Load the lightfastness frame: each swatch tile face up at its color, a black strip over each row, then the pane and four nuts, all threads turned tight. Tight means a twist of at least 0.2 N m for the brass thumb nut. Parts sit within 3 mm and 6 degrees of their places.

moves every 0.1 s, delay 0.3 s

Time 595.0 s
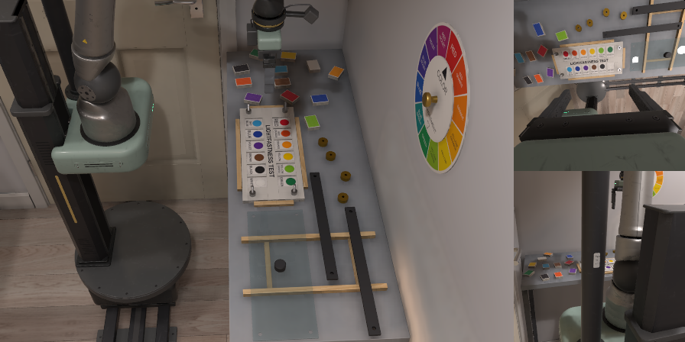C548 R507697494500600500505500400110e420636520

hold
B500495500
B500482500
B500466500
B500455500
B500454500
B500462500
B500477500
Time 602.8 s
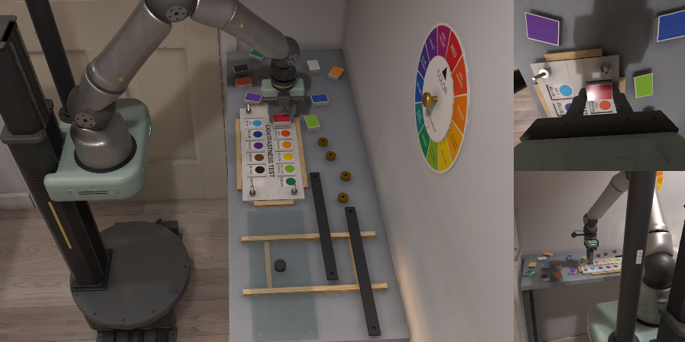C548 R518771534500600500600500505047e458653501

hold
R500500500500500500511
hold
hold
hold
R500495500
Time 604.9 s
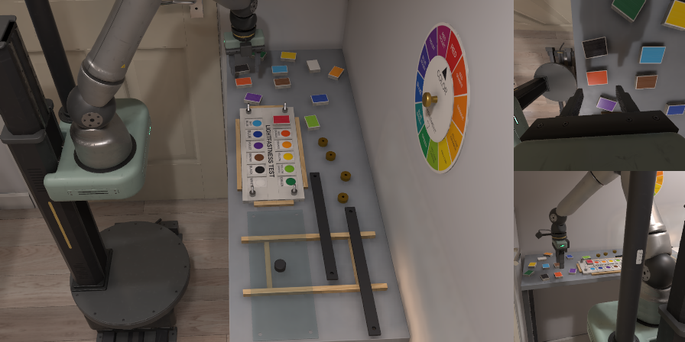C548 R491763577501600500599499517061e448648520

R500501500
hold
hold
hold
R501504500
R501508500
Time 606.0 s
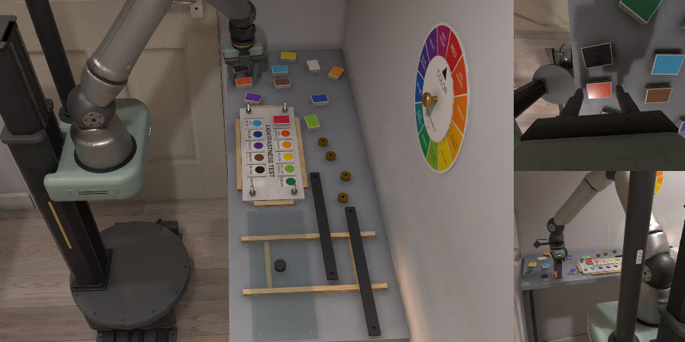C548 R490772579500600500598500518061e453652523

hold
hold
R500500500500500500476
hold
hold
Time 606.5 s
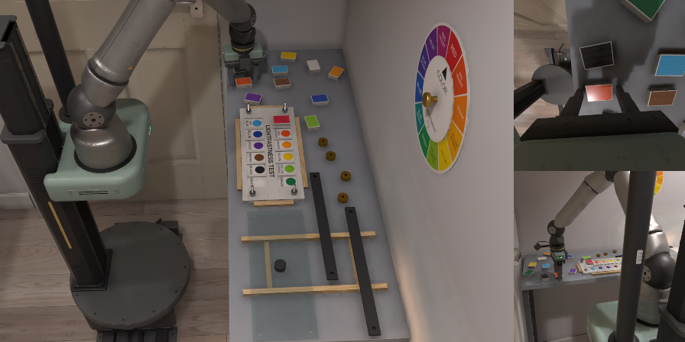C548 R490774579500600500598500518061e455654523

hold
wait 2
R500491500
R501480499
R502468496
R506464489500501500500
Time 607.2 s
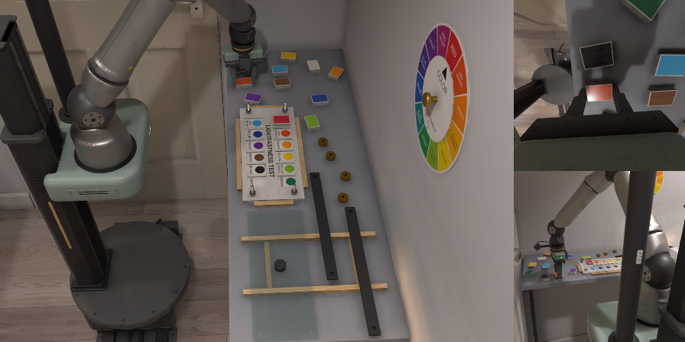C548 R490774579500600500598500518047e455654523

R514474472500502500500
R523488456500503500500
R528496447500504500500
R529499443500504500500
R530501441500504500500
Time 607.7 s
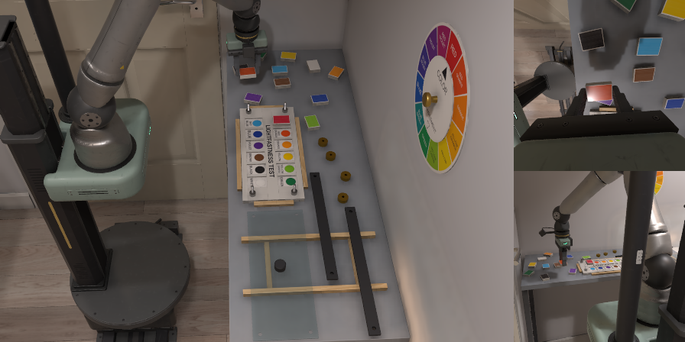C548 R493759572500600500599500516047e447647516

R530501441500504500500
R529501444499503500500
R526503450499503500500
R519514464
R511525478500501500500
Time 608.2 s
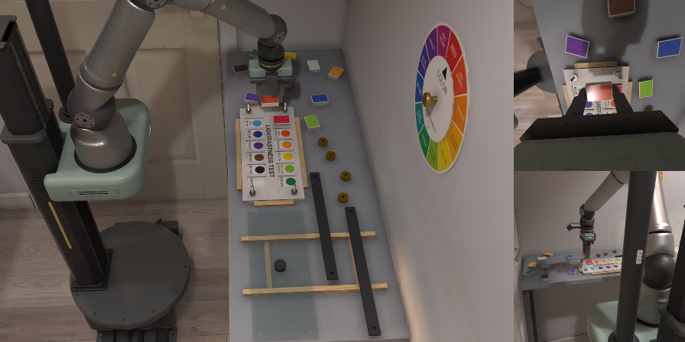C548 R511759538500600500600500508047e448646502

R505524490
R501517497
R500508501
hold
hold
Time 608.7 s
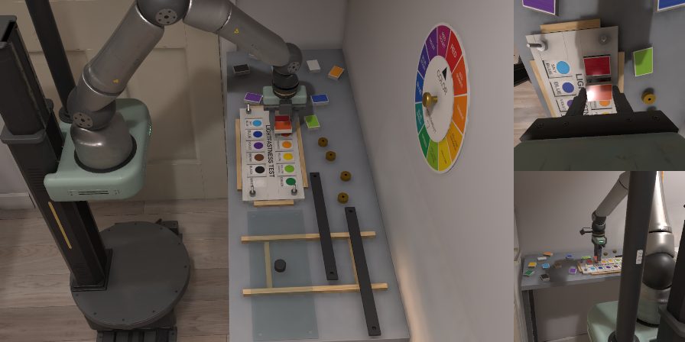C548 R519768523499600500600501506047e454651496

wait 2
R500503500500501500500
R500507501
R500507501
R500505500
hold
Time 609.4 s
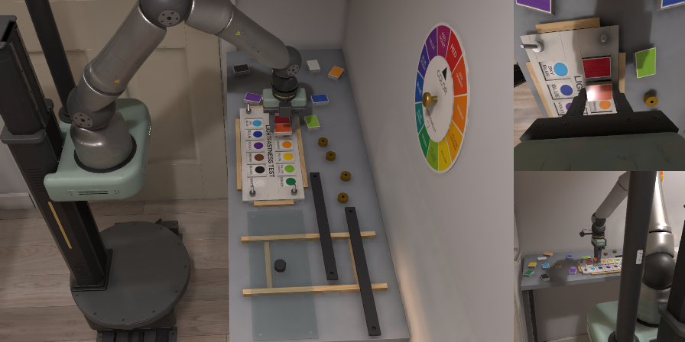C548 R519770524500600500600500505047e456652496

R500501500
hold
hold
R500500500500500500511
hold
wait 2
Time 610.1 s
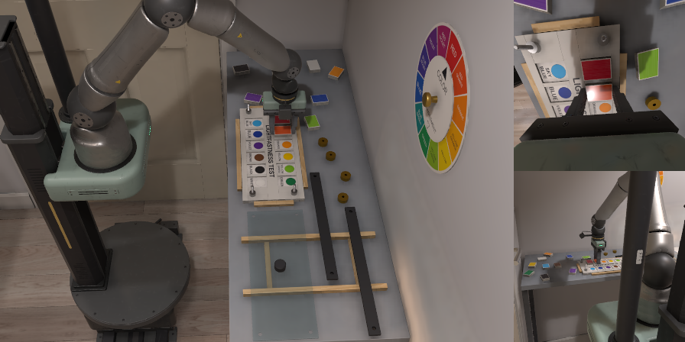C548 R519772524500600500600500505047e457653496

R500495500
R500486500
R503477505500498499500
R509470513499494497503
R517474526496489495500
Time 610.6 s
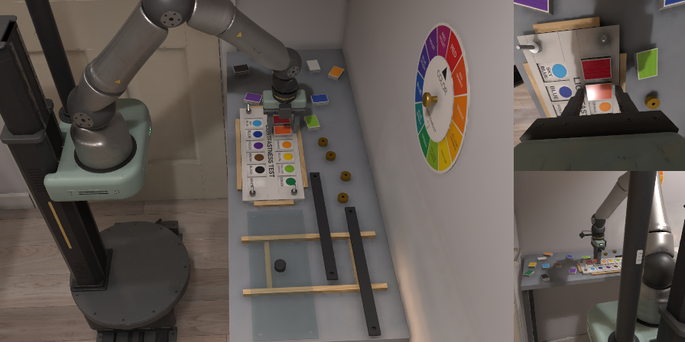C548 R519770524500600500600501505058e457653496

R526487541494483493500
R533498551492478492500
R535500554491477491500
R536500555491477491500
R536501556490477491500
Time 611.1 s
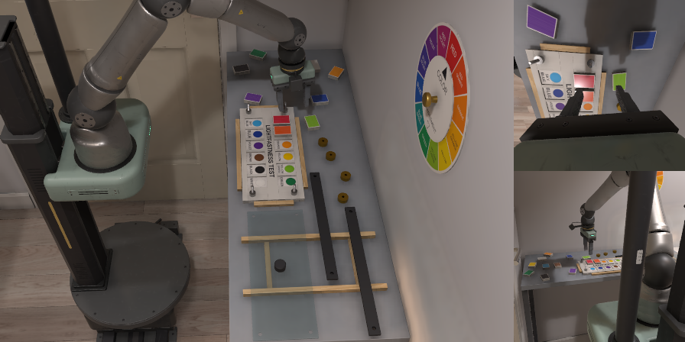C548 R528759538509599494596493526061e455651502

R536501556488477492500
R536500555487477493500
R535500552487479493500
R532501548487481494500
R525506539489484495500
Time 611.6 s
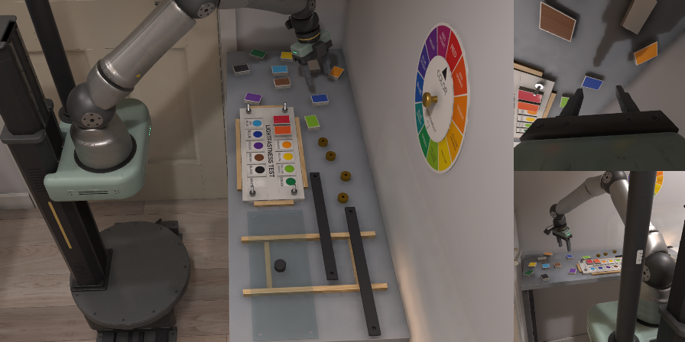C548 R548759569529594483574490567061e468665522

R518516527492489496500
R511520515496494497500
R505519506
R501512501
R500506500500500500500
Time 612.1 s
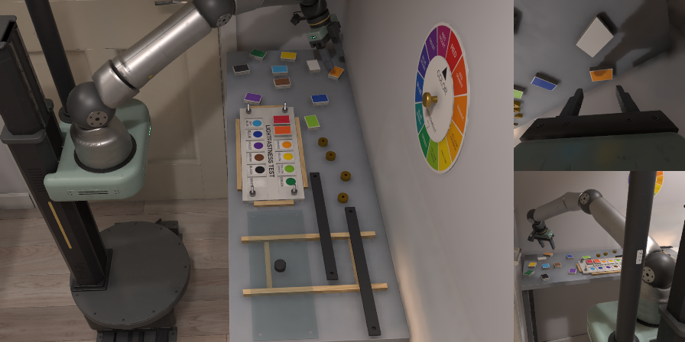C548 R561763590543587475551500586061e474685543

hold
hold
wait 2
R500503499500499500500
R500507499
R500510499500499500500
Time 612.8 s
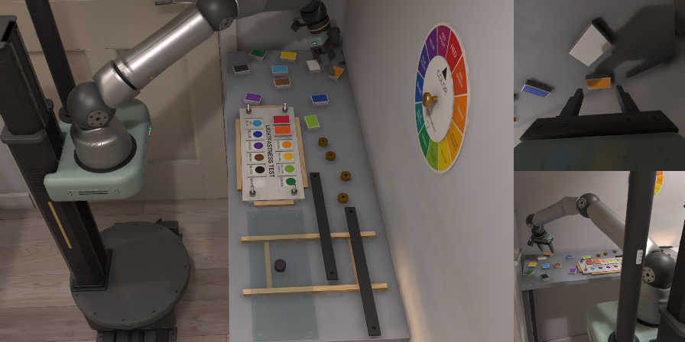C548 R562768591543587475550500587061e475689545

R499511500
R500508500
R500505500
hold
hold
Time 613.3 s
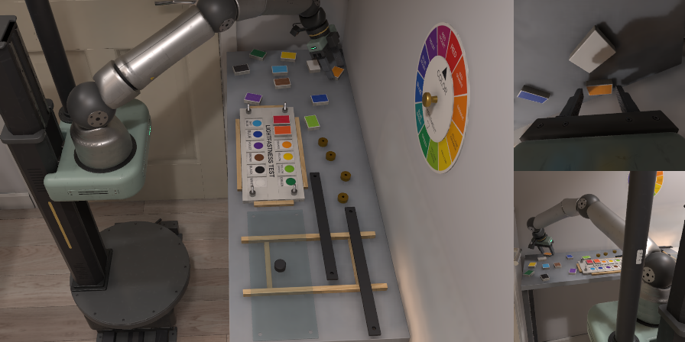C548 R562772591544587476549500587061e476690545

R500500500500500500476
hold
hold
hold
hold
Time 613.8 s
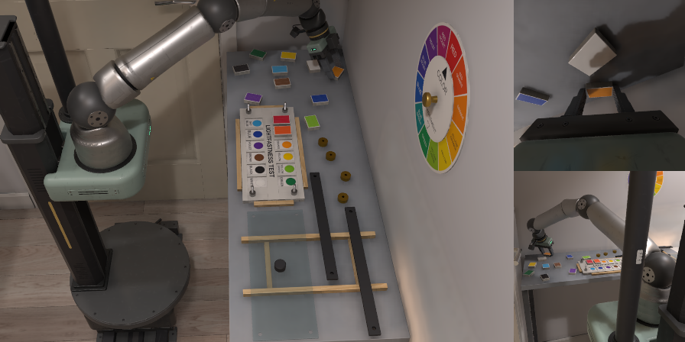C548 R562773591544587476549500587047e476690545

hold
R501491500
R500481499
R497470495500502500500
R493466489501505501500
R485475474502510502500e494473479
R477489458502515503500
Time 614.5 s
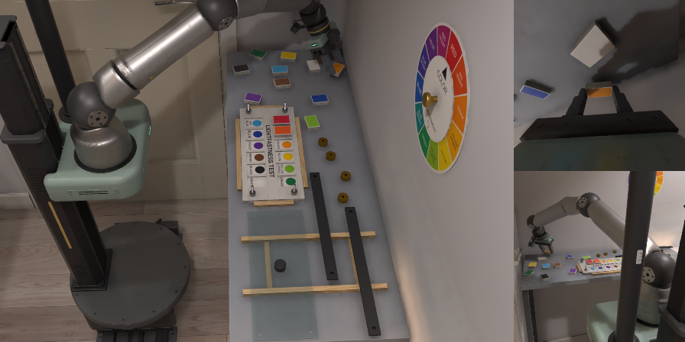C548 R562769591544587476548500587047e475688545

R472497448502519503500
R469499445502521503500
R469500443501522502500
R469501442500522502500
R468501442499522502500
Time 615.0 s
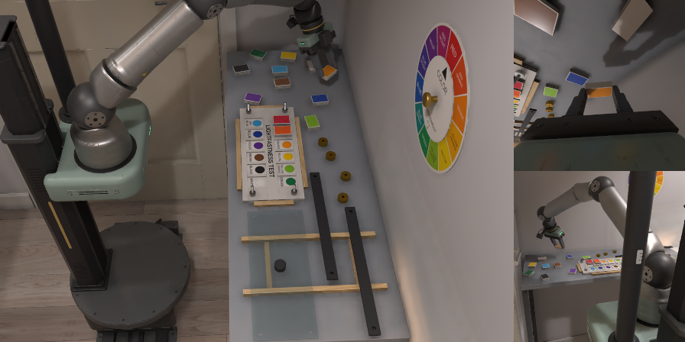C548 R550758570534589469570499572047e470673533

R468500442499522501500
R468500443498522500500
R469500443497522500500
R472501447497520500500
R475503454497518499500
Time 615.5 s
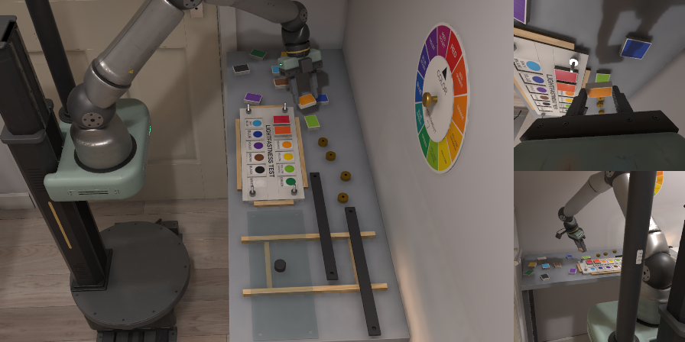C548 R535758542519590460591500542047e461658521

R481513466497513499500
R489522479498508500500
R495522491
R498516497
R500508500
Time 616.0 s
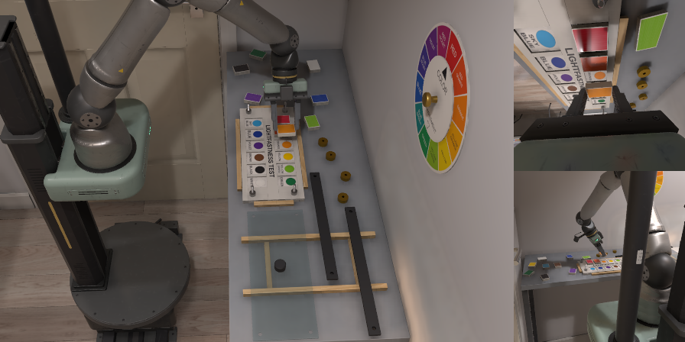C548 R520762514504587451600499507047e455652514

hold
hold
hold
hold
R500503501
R500506501
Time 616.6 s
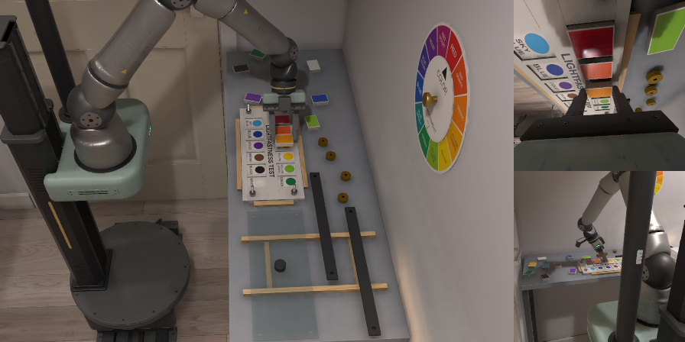C548 R519768513503587450600500505047e458655514

R500507500
R500505500
hold
R500501500
hold
hold
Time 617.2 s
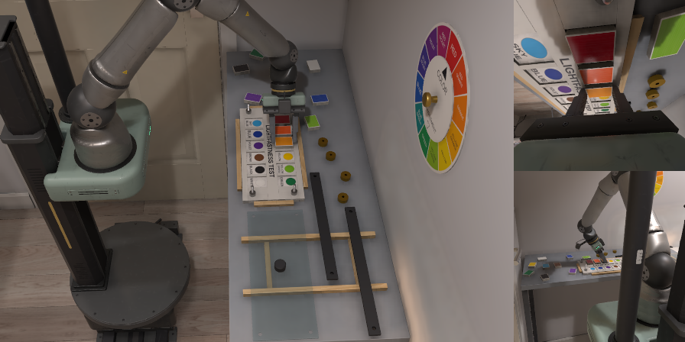C548 R519771513503587450600500505047e460656515

R500500500500500500511
hold
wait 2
R500495500
R500486500
R500477508501501500503
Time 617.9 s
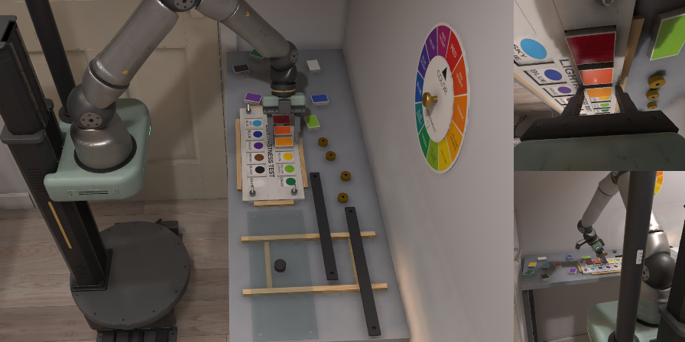C548 R519771513503587450600500505058e460656515

R501472520504501500500
R503477536507501499500
R504489552509502499500
R504498563511503500500
R504501566512503499500
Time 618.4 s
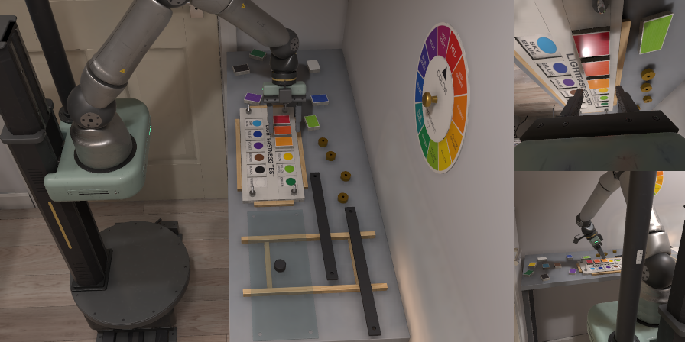C548 R519762517503588453600499504061e455652514

R504501566513503499500
R504501566513503500500
R504500566513503500500
R504500567512503499500
R505500566512503499500
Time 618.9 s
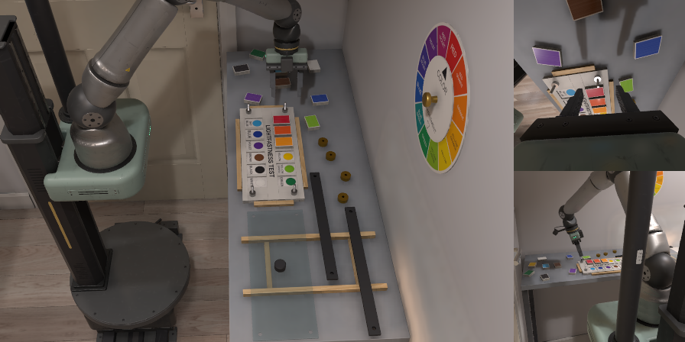C548 R521759551502596472600497499061e458656521

R505501566513503500500
R504501564513502500500
R504501561512502500500e512522518
R503507550509502500500e512522516
R503518533506502500500e510520513
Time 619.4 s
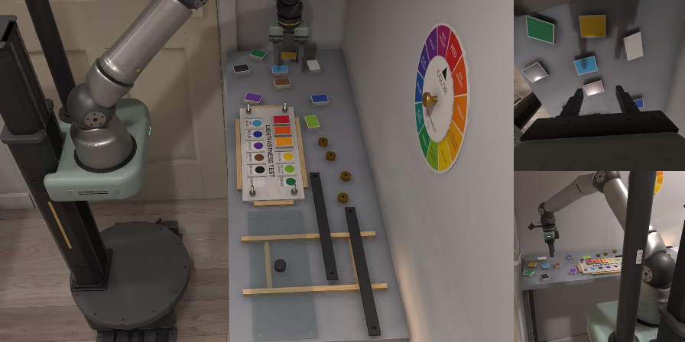C548 R524759588501600495600498492061e464665531

R502523518504501500500e507515509
R501520507
R500512501
R500505499
hold
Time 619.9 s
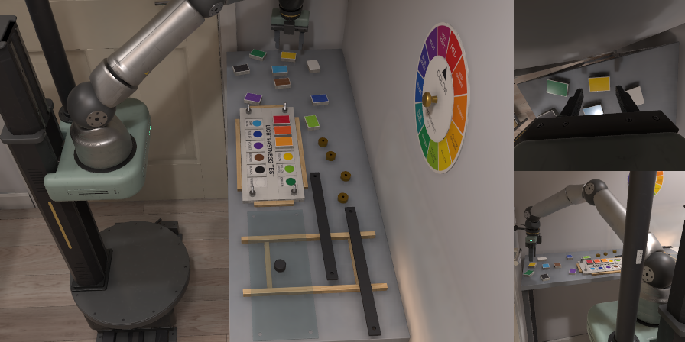C548 R525765611501600510599500489061e470676540

hold
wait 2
R501504499500501500500
R501507499
R500510500500501500500
R499511500
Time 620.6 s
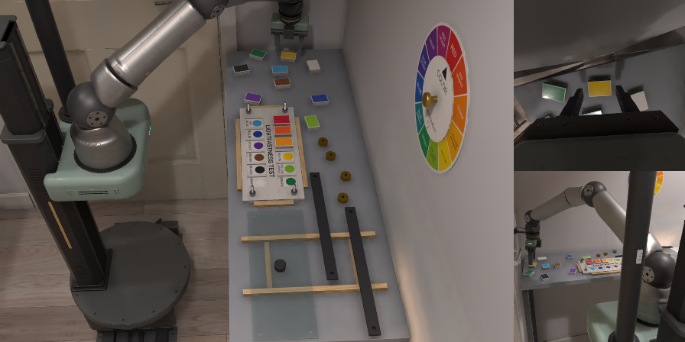C548 R525769611501599510599500489061e471677540

R500509500
R500506500
hold
hold
R500500500500500500476
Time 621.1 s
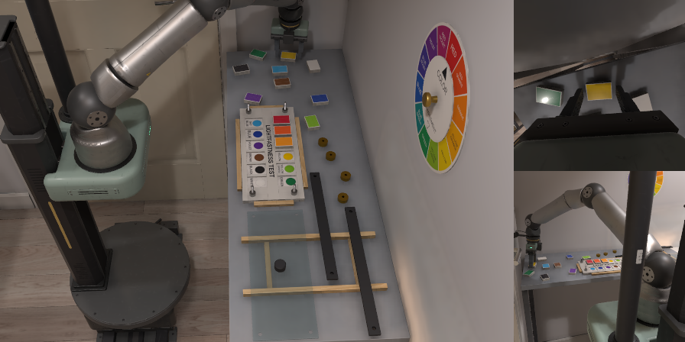C548 R525773611501599510599500488061e472679541

hold
hold
hold
hold
hold
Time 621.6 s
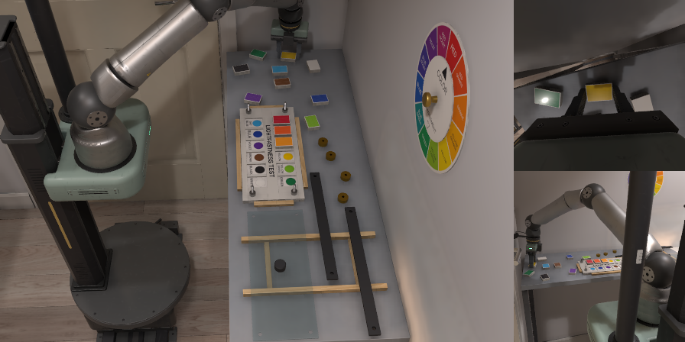C548 R525774611501599510599500488047e472679541

R500492500
R500482499
R500470496
R500464491
R499472475500499500500
R497486459500498500500
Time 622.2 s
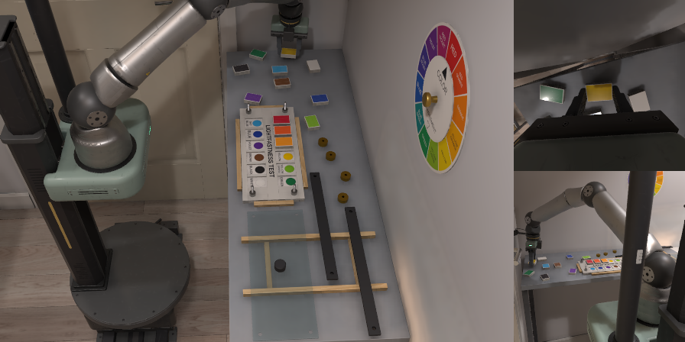C548 R525770611501599510599500488047e471678541

R497495447500497500500
R497498441500497500500
R497500438500497501500
R497500438500497501500
R497500439500497500500
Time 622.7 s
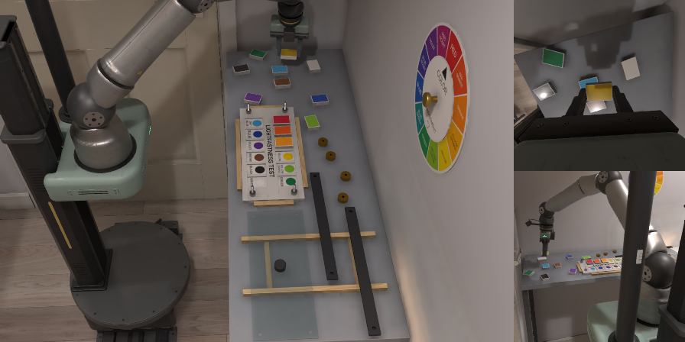C548 R524759591502599511600499491047e466665527

R496500438499497500500
R497500438499497500500
R497500439500497501500
R497500439500498501500
R497500438500498500500
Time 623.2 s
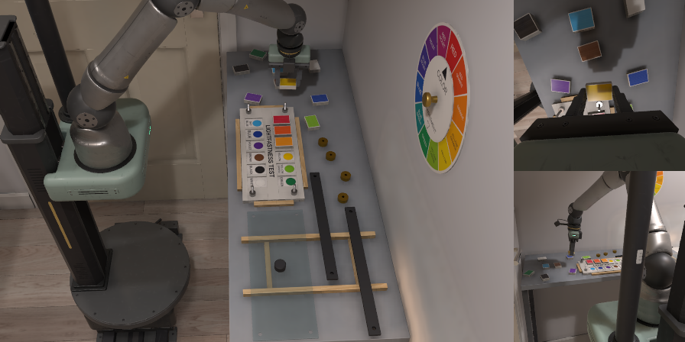C548 R523759559501599511600500496047e459654507

R496499438499497500500
R496500439499497500500
R497502444500497500500
R498506450500498500500
R498516465
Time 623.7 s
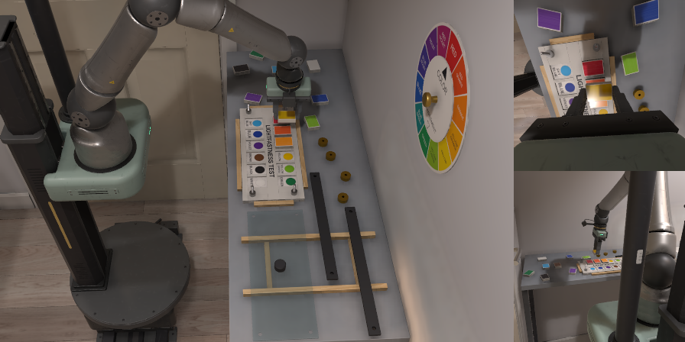C548 R521758521500599510600500502047e451649492

R499525482499499500500
R500523493
R500515498
R500507500500500500500
hold
